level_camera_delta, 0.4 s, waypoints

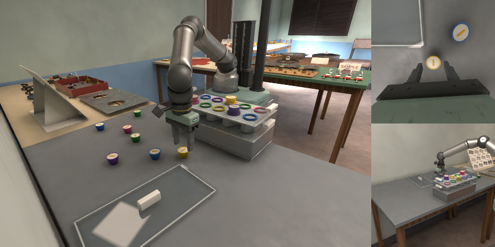R -22 352 572, 0 100 0, -71 0 70, 55. Base. Camera 405, -2 43 90, 100 4 0

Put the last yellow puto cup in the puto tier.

R499524501 B500500500
